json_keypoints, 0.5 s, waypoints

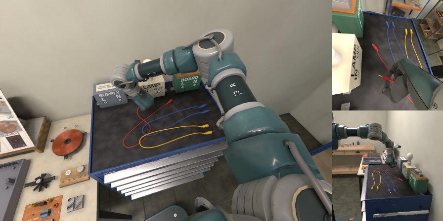R 596 -122 1029, 42 13 -90, -60 -71 -37, 1, tips 17 34 106, 18 57 108, 6 45 63, -10 43 56, -22 41 51. Base. Head -25 52. Camera 124 -34 1567, 56 -26 -79, -42 -91 0
{"arm": {"points": [546.1, -137.4, 1137.1, 602.6, -114.7, 1033.1, 589.8, -130.0, 1025.1], "thumb": [17.3, 34.5, 106.4], "index": [18.4, 57.2, 107.8], "middle": [6.4, 44.6, 62.7], "ring": [-10.0, 43.3, 56.3], "little": [-21.8, 41.3, 51.2]}, "base": [0.0, 0.0, 0.000], "head": [-0.429, 0.901]}

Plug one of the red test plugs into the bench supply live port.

{"arm": {"points": [575.1, -54.2, 1109.2, 625.5, 13.9, 1023.6, 620.6, -1.0, 1011.2], "thumb": [18.3, 45.5, 101.3], "index": [20.5, 46.7, 101.8], "middle": [6.4, 44.6, 62.6], "ring": [-10.2, 43.2, 56.3], "little": [-21.5, 41.3, 51.2]}}
